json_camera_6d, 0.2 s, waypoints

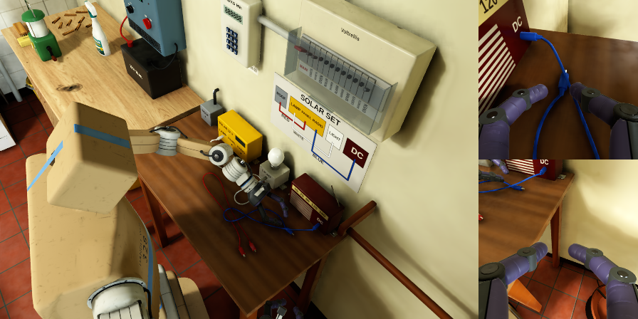R 136 404 1014, 44 -19 88, 85 41 -34, 22, tips 0 -20 146, 0 19 146. L 148 203 1291, 69 72 4, -59 60 -54, 23, tips 0 20 146, 0 -19 146. Base. Camera 1140, 0 -67 -75
{"right": {"position": [0.136, 0.404, 1.014], "rotation": [0.298, -0.891, -0.343, 0.846, 0.413, -0.338], "gripper": 0.022, "thumb": [0.000, -0.020, 0.146], "index": [0.000, 0.019, 0.146]}, "left": {"position": [0.148, 0.203, 1.291], "rotation": [0.411, -0.352, -0.841, -0.593, 0.597, -0.540], "gripper": 0.023, "thumb": [0.000, 0.020, 0.146], "index": [0.000, -0.019, 0.146]}, "base": [0.000, 0.000, 0.000]}

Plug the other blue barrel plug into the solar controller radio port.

{"right": {"position": [0.136, 0.403, 1.015], "rotation": [0.298, -0.891, -0.343, 0.846, 0.413, -0.339], "gripper": 0.022, "thumb": [0.000, -0.019, 0.146], "index": [0.000, 0.019, 0.147]}, "left": {"position": [0.147, 0.206, 1.304], "rotation": [0.324, -0.439, -0.838, -0.585, 0.603, -0.542], "gripper": 0.013, "thumb": [0.000, 0.015, 0.144], "index": [0.000, -0.011, 0.144]}, "base": [0.000, 0.000, -0.001]}
